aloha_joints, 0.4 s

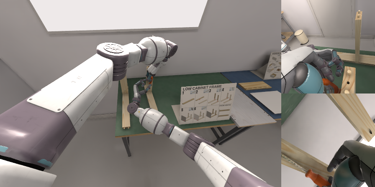R joints 43 12 -64 79 -80 -73 15, 776 -29 993, 58 -77 28, 72 64 26, 24, tips 22 27 153, 22 89 154, 8 54 92. L joints 97 -6 -103 40 -89 108 7, 798 -62 1037, 25 4 -97, 73 -67 16, 11, tips 21 -44 153, 34 -71 154, 9 -79 154. Torso joints 556. Base. Head 2 46. Camera 123 1 1538, 70 3 -72, 4 -100 0
[1.697, -0.110, -1.806, 0.697, -1.558, 1.886, 0.130, 0.09, 0.021, -0.044, 0.153, 0.034, -0.071, 0.154, 0.009, -0.079, 0.154, 0.758, 0.210, -1.114, 1.372, -1.392, -1.267, 0.256, 0.21, 0.022, 0.027, 0.153, 0.022, 0.089, 0.154, 0.008, 0.054, 0.092, 0.556, 0.000, 0.000, 0.000, 0.036, 0.802]

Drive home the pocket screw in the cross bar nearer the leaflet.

[1.686, -0.039, -1.825, 1.016, -1.981, 1.881, -0.361, 0.00, 0.025, -0.072, 0.142, 0.031, -0.057, 0.149, 0.008, -0.066, 0.149, 0.759, 0.209, -1.114, 1.367, -1.391, -1.266, 0.260, 0.21, 0.022, 0.027, 0.153, 0.022, 0.089, 0.154, 0.008, 0.054, 0.093, 0.557, 0.000, 0.000, 0.000, 0.037, 0.802]
